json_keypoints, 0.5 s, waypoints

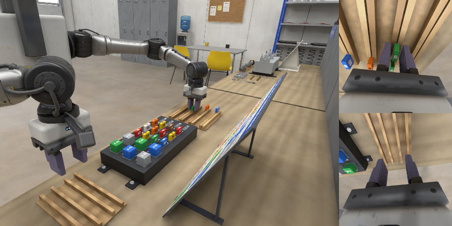R 564 -197 134, 0 0 -100, 0 -100 0, 40. L 536 447 38, 0 0 -100, -100 -1 0, 22. Base. Camera 928 -386 409, -49 77 -41, 84 55 3
{"right": {"points": [564.8, -197.6, 254.2, 564.4, -167.4, 134.3, 564.5, -227.1, 134.1]}, "left": {"points": [536.1, 447.3, 158.2, 515.2, 447.2, 38.2, 556.9, 447.4, 38.2]}, "base": [0.0, 0.0, 0.000]}

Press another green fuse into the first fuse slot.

{"right": {"points": [564.9, -198.0, 254.4, 564.5, -167.8, 134.4, 564.5, -227.5, 134.3]}, "left": {"points": [535.9, 447.5, 158.1, 526.0, 447.3, 38.1, 546.0, 447.4, 38.2]}, "base": [-0.1, 0.0, 0.000]}
